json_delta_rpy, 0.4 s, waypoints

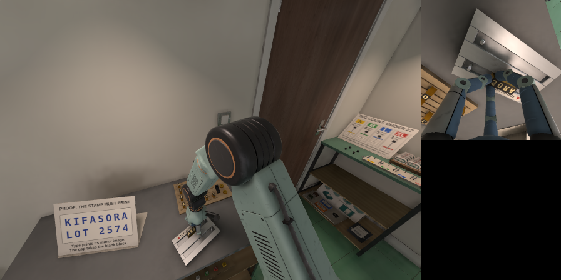R 403 108 38, -1 1 -100, -36 93 1, 11, tips 0 -6 145, 15 9 146, -16 8 146. Base. Camera 54 178 726, 80 -31 -52, -36 -93 0

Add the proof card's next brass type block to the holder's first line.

{"arm": {"position": {"x": -3.1, "y": 7.1, "z": -0.1}, "rotation": {"roll": 0.0, "pitch": 0.1, "yaw": 0.0}, "grip": 0.00, "thumb": {"thumb_x": 0.0, "thumb_y": 6.0, "thumb_z": -3.1}, "index": {"index_x": -14.2, "index_y": -5.1, "index_z": -7.0}, "middle": {"middle_x": 15.0, "middle_y": -5.2, "middle_z": -7.7}}, "base": {"forward": -0.1, "left": 0.0, "turn_left": 0.0}}
